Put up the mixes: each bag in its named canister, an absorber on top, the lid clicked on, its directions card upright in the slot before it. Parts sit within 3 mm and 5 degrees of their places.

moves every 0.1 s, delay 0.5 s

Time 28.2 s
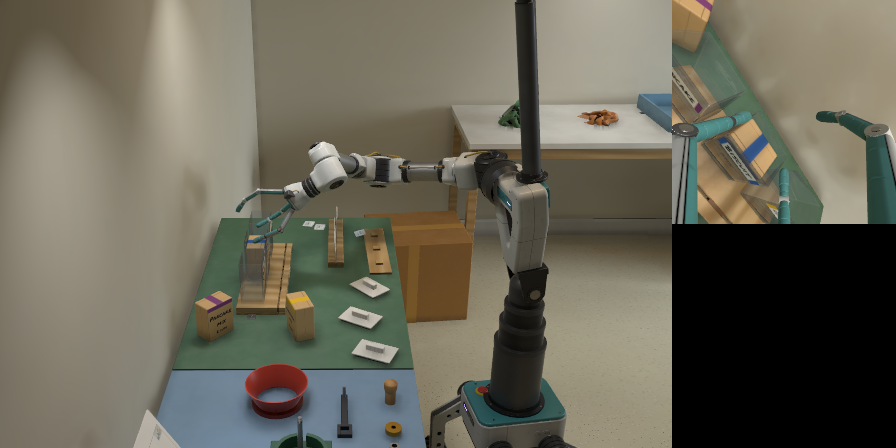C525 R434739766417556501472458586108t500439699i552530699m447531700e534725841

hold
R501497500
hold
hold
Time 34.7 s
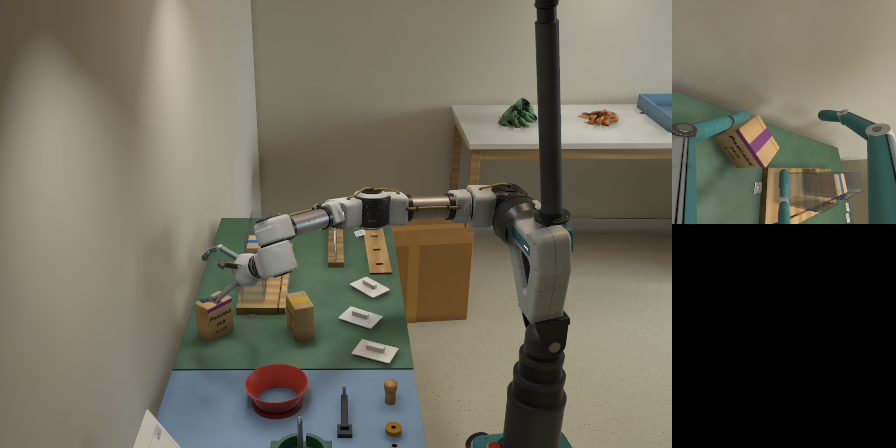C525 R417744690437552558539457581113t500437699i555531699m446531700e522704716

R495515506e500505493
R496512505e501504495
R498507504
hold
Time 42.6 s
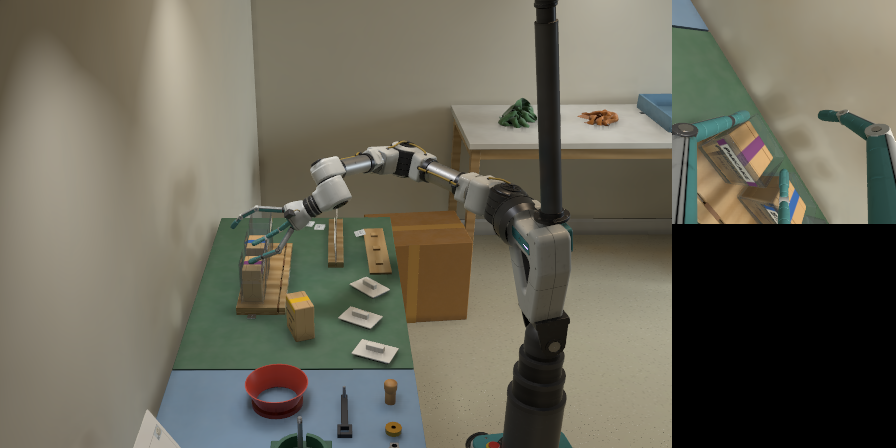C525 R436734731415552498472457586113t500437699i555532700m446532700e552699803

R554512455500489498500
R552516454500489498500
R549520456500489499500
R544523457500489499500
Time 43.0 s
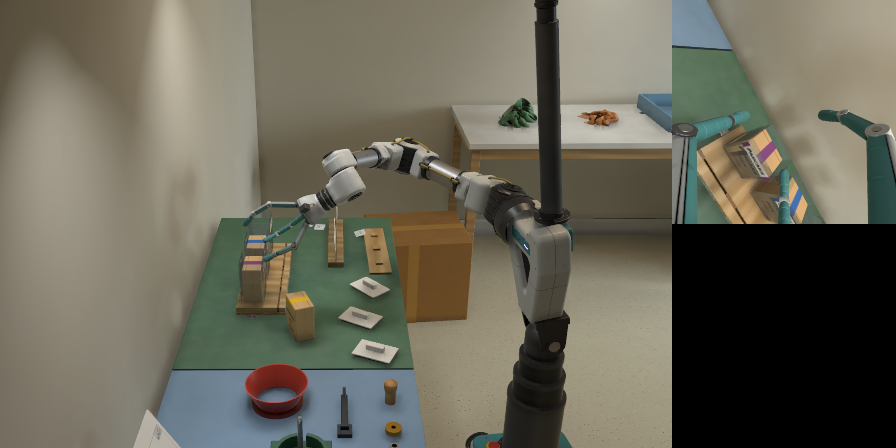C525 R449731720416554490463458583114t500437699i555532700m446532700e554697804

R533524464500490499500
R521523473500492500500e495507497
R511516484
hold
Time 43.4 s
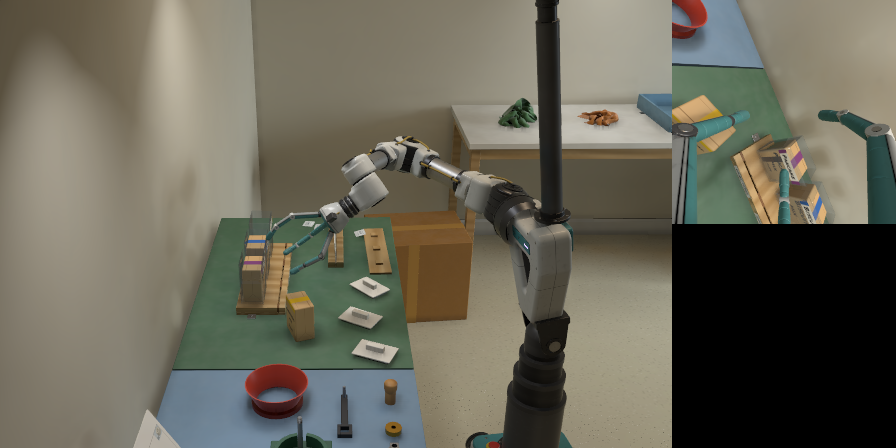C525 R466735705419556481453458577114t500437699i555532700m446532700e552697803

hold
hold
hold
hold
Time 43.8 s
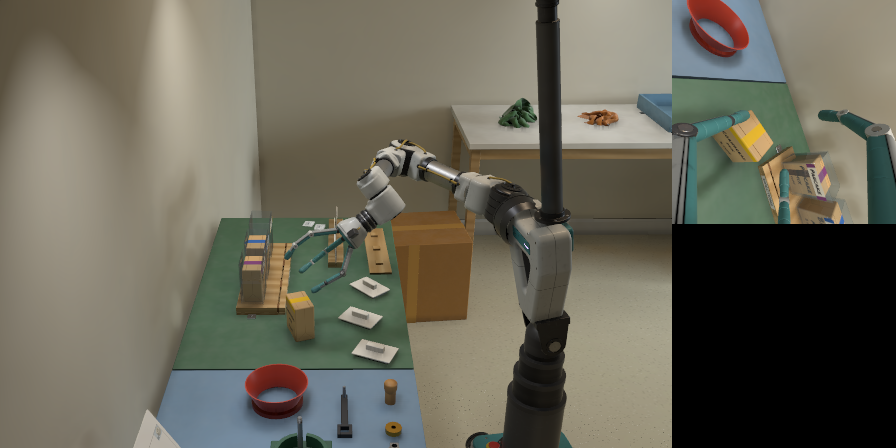C525 R476743694422556473445458572114t500437699i555532700m446532700e550699801

R501499499
R500499499
hold
hold
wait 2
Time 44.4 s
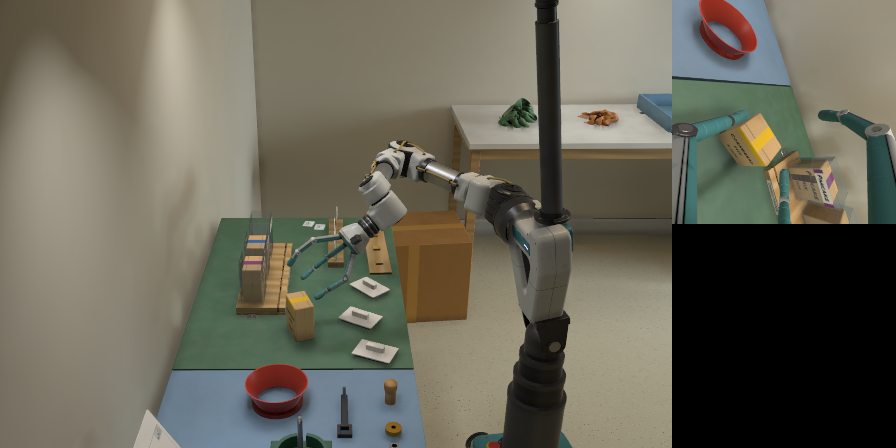C525 R476744693422556472444458572114t500437699i555532700m446532700e549699801

R497506497
R494513496
R490519495500501500500
R489520495
R490518495
R492516496
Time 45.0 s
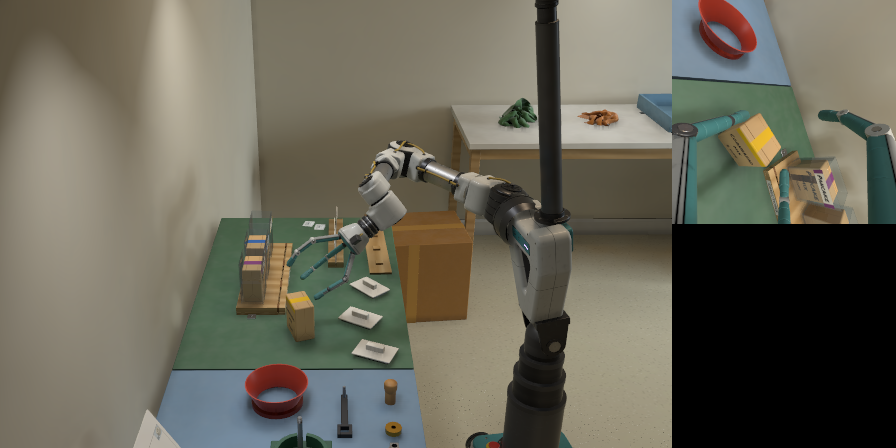C525 R476744693422556472444458572114t500437699i555532700m446532700e549700800

R493514496
R495512496
R497508497500500500500
hold
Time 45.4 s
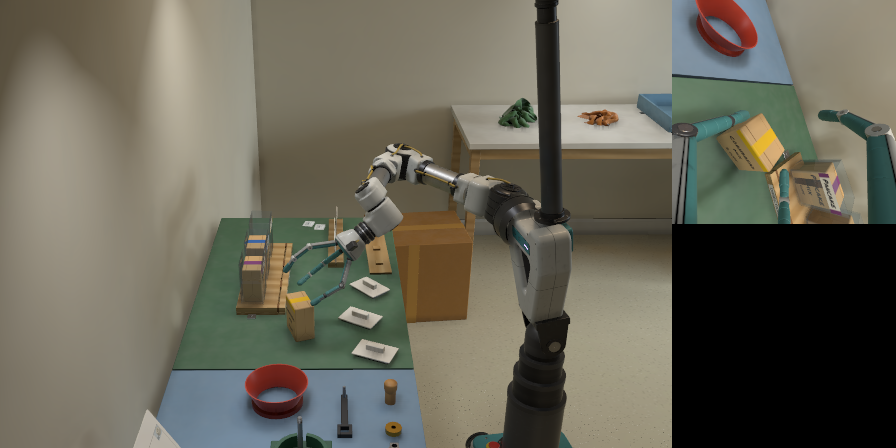C525 R472751692422556472444458572114t500437699i555532700m446532700e547702798

hold
hold
hold
R501498500t500506500i496498500m504497500
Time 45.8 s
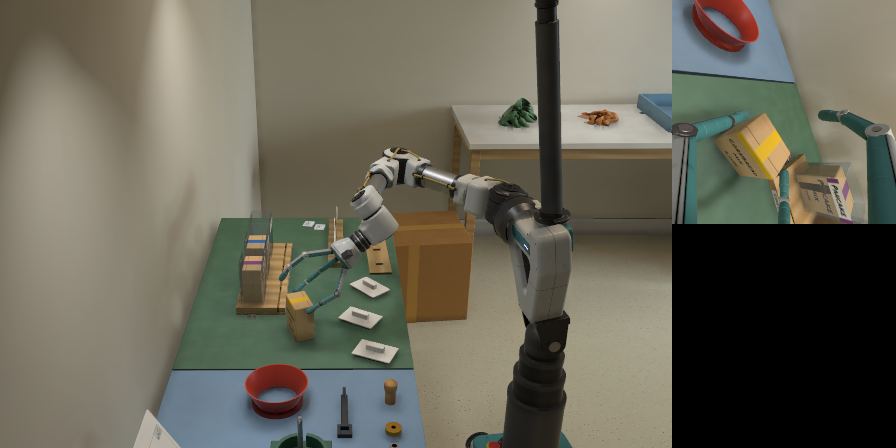C525 R470755691422556472445458572114t500437699i555532700m446532700e546705797

R501497500t500511500i491495500m509494500
Rt500512500i490494500m510494500
Rt500512500i490494500m502499500
Rt500499500i490494500m499500500
Ri490494500
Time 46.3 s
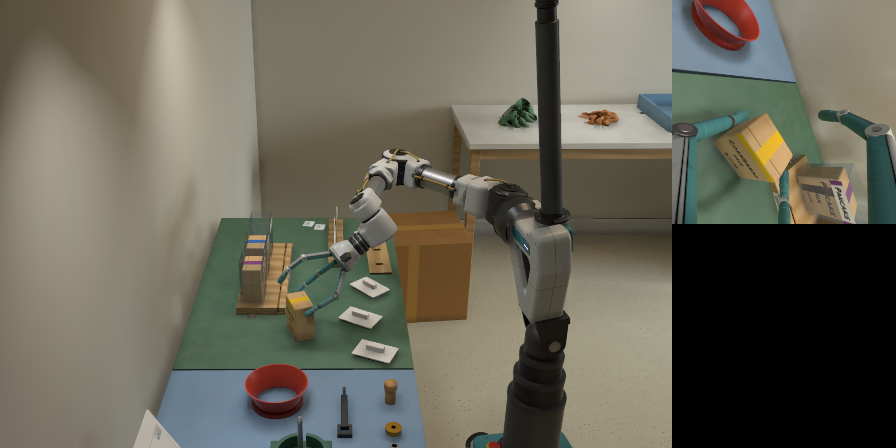C525 R470756691422556472445458572108t500440699i553530700m448530700e546705797

Rt500503500i498499500m506496500
Rt500511500i496498499m511494500
Rt500515499i491495498m516490499
hold
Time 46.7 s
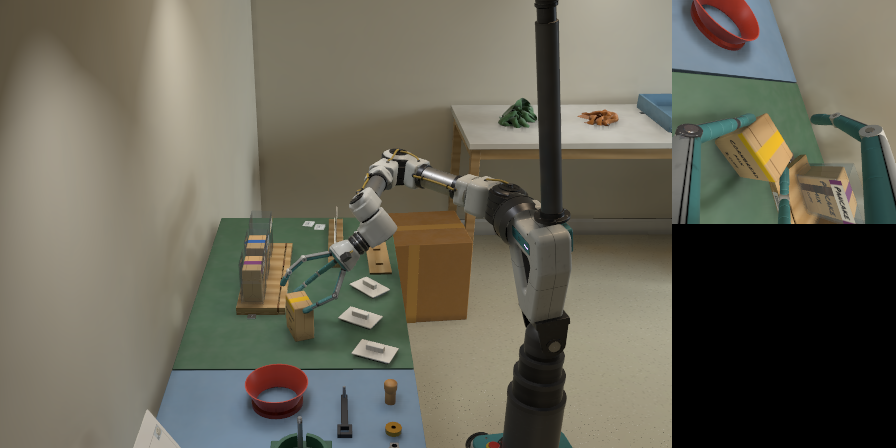C525 R470755691422556472445458572093t500446700i539523700m449530700e546705797

Rt500514498i492495498m518486498
Rt500513499
Ri498499500m515486499
hold
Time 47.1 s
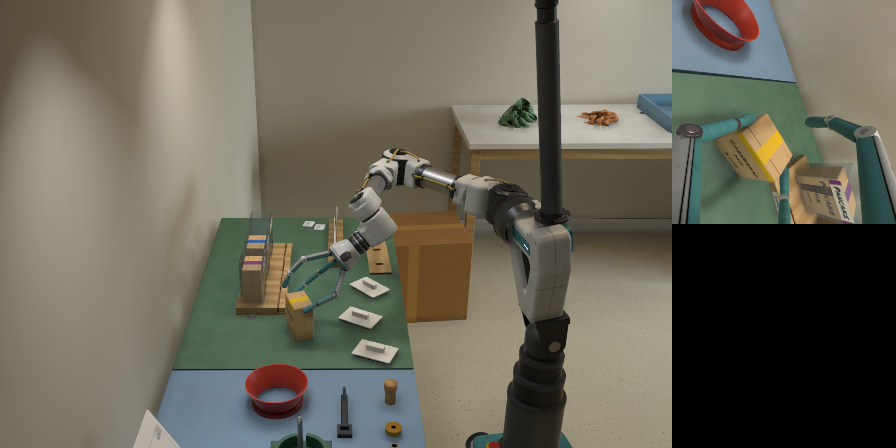C525 R470756691422556472445458572083t500449699i531518698m452530700e546705797

hold
hold
hold
Rm512486499
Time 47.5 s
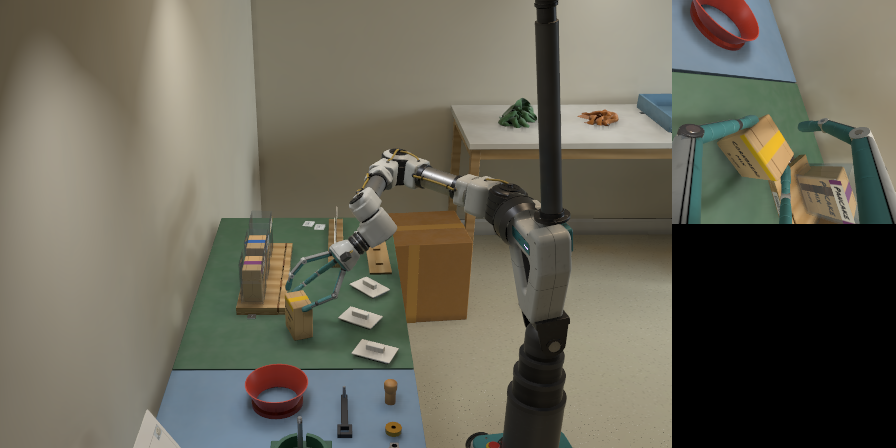C525 R470756691422556472445458572075t500452699i526515698m455529700e546705797

hold
R501496500
R501484500
R500470503500501500500
R498453510500502500500e510480508
R495442520500504499500e515475512
R491439532500505499500
R488442541500505499500
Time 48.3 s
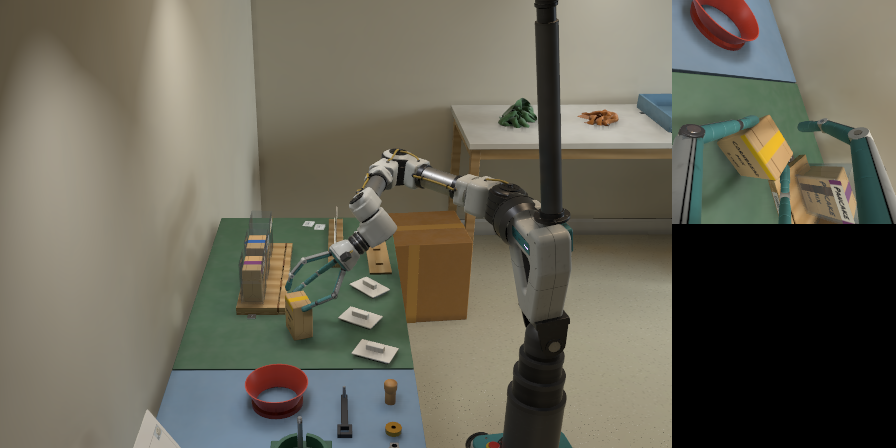C525 R470755691422556472445458572075t500452699i526515698m454528700e546704797

R486448549501506499500
R484453554501506500500
R483458557501506500500
R482462560500505500500
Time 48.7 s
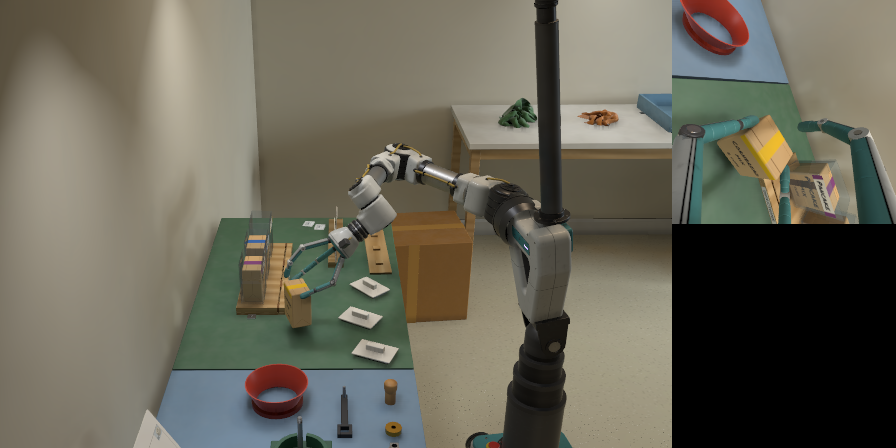C525 R468742695422556474446459574075t500452699i526515698m454528700e549698800

R482465562500505500500
R481468564500506500500
R481471564500506500500e524502517
R480474565500506500500e522502514
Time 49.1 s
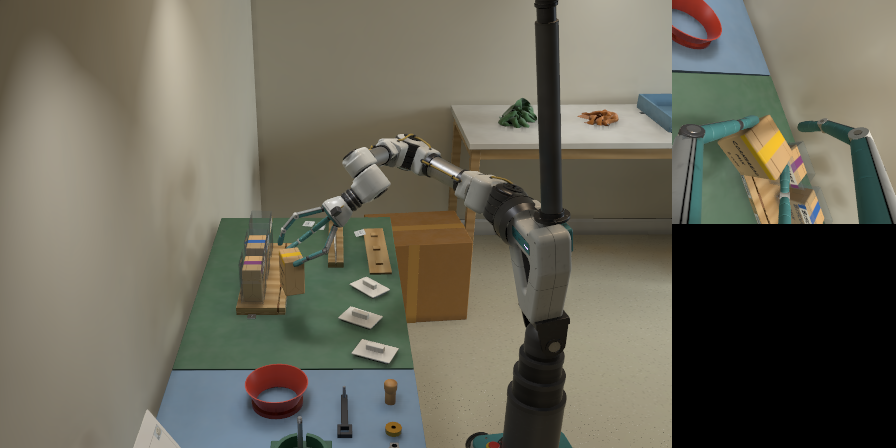C525 R463726711421557480450459577075t500452699i526515698m454528700e557695807

R480476565500506501500e521503513
R481478566501506501500e518504510
R480480567501506501500
R480482567501506501500
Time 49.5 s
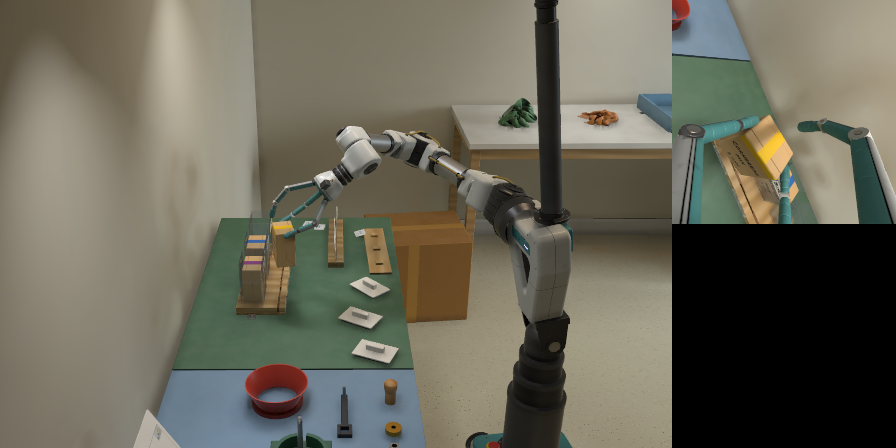C525 R456715733420558485455459580075t500452699i526515698m454528700e565696813

R480484568500506501500
R480487568500506501500
R480490569500506501500
R480495568500506501500
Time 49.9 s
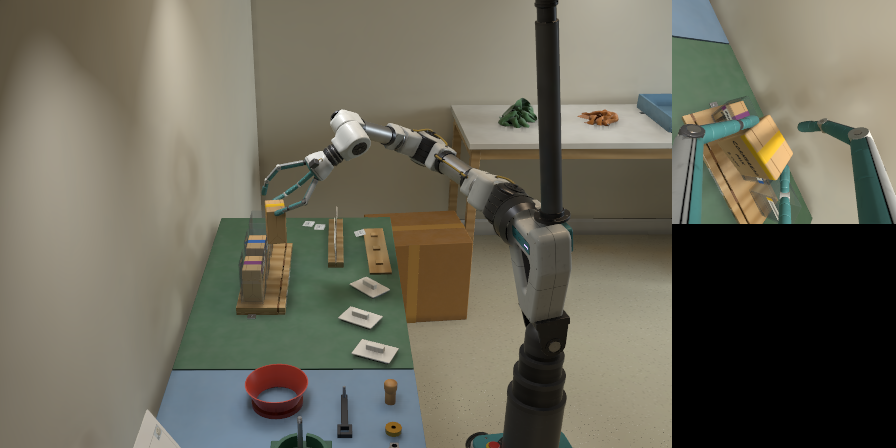C525 R449709755419557490460459582075t500452699i526515698m454528700e571697816

R481502565500505501500
R483508557500505501500
R488512543
R493514527501503501500e502504502
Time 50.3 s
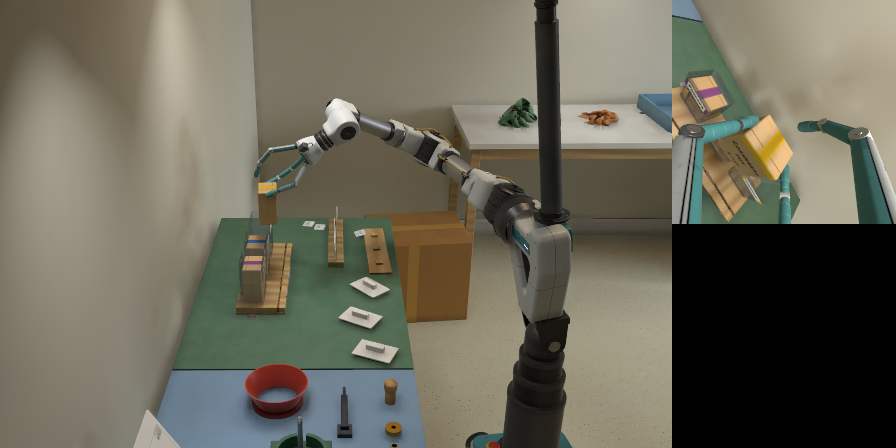C525 R442705774418557494465459584075t500452699i526515698m454528700e574698818

R497510513e503501502
hold
hold
R502499499500501500500
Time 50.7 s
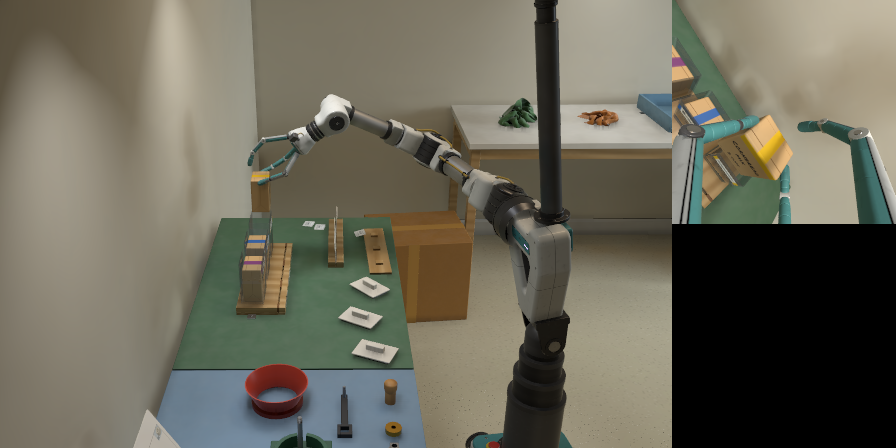C525 R436706794418557498470459586075t500452699i526515698m454528700e575700819

hold
hold
R502497498
R502498498
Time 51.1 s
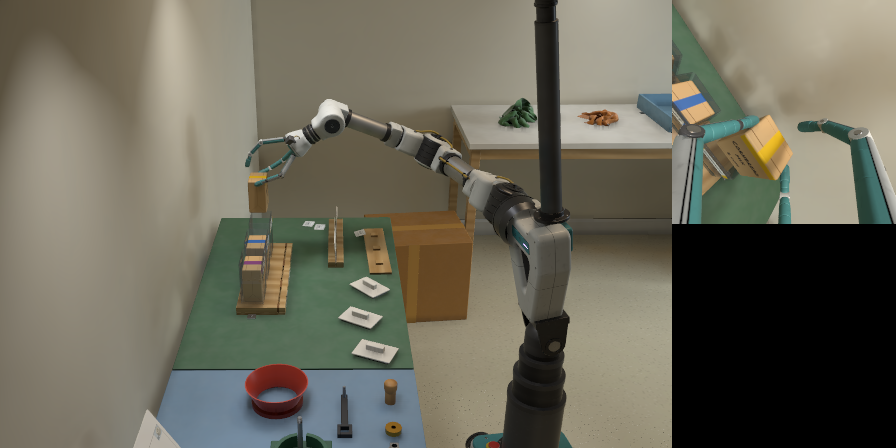C525 R434710800417556500472458586075t500452699i526515698m454528700e576700819

R503505498
R503514497
R503520498
R503521498500499500500
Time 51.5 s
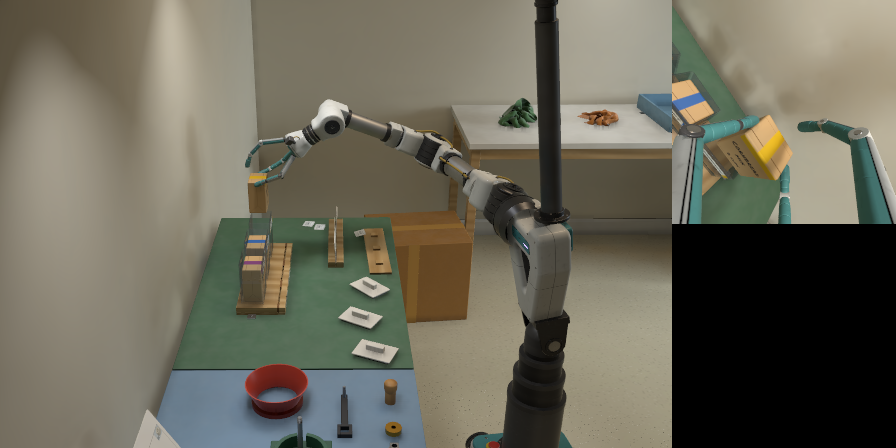C525 R434710800417556501472459587075t500452699i526515698m454528700e576700819

R503522497
R503524498
R502527498
R502532498
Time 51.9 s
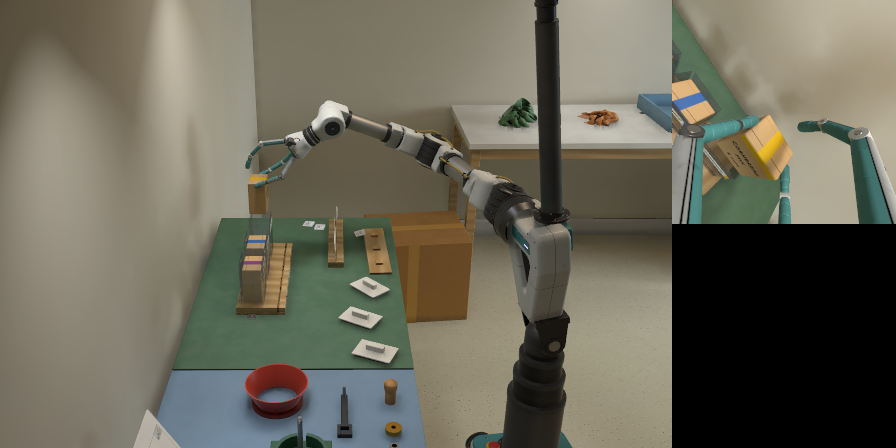C525 R434713800417556501472458587075t500452699i526515698m454528700e577701820

R502534497
R502535498
R502531499
R501527499
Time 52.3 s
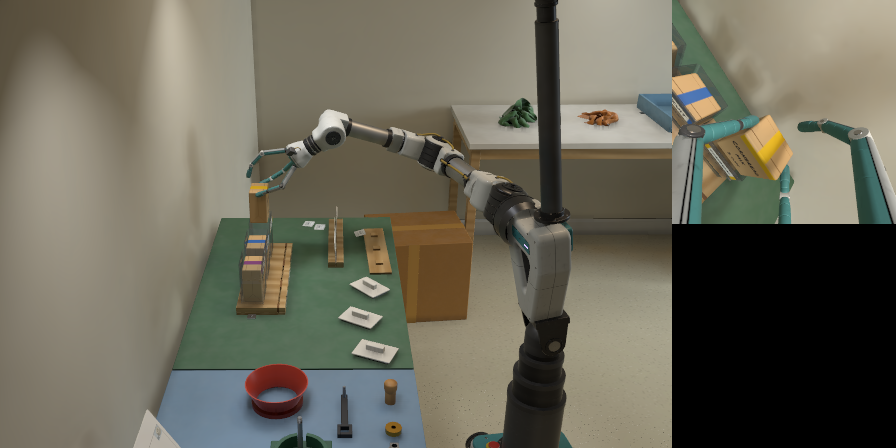C525 R435721799417556500472459586075t500452699i526515698m454528700e579703821

R501521498
R501516498
R501510498
hold
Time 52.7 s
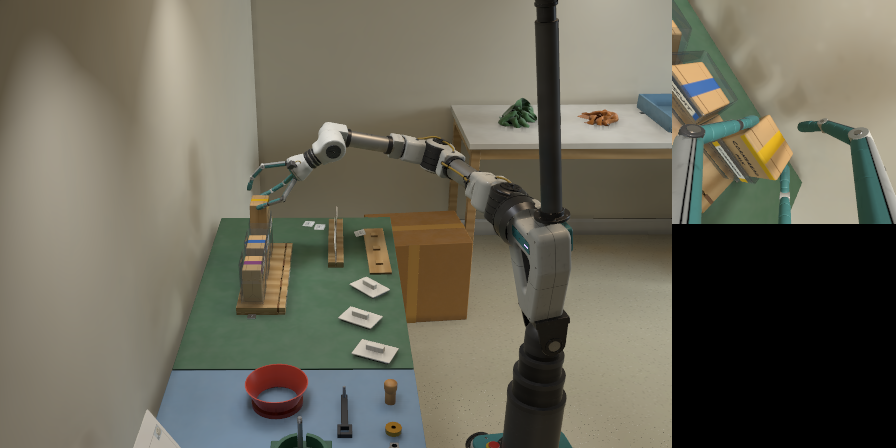C525 R435733799417556500472458586075t500452699i526515698m454528700e580706822

hold
hold
hold
hold
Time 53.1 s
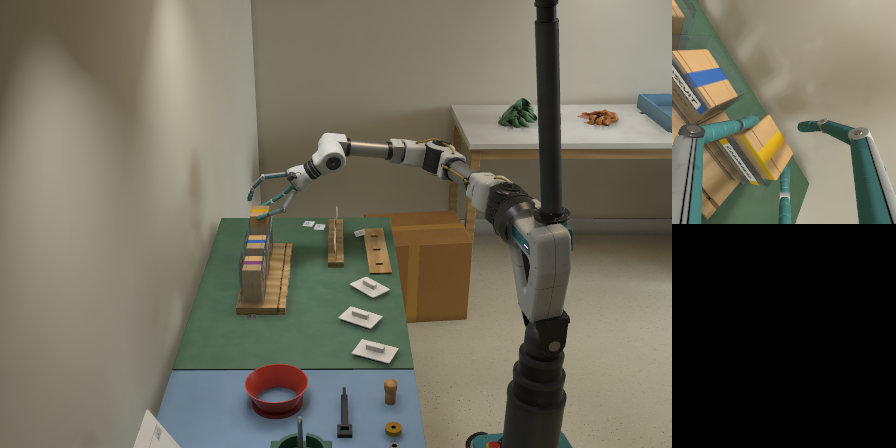C525 R434740799417556500472458586075t500452699i526515698m454528700e581707822

hold
R502497498
hold
hold
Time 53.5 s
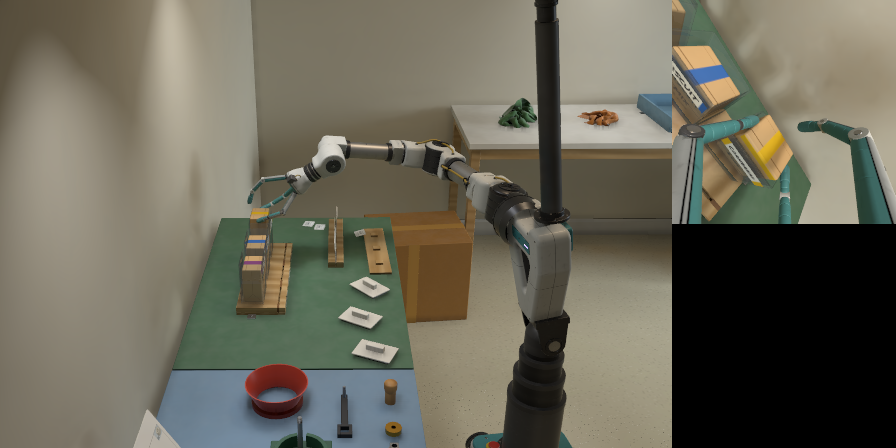C525 R434741799417556500472458586075t500452699i526515698m454528700e581707822

R502496498t500506500m506493500
R501495499t500499500m501500500
R501494499i501501500m499501500
R500494499t500499500i502501500
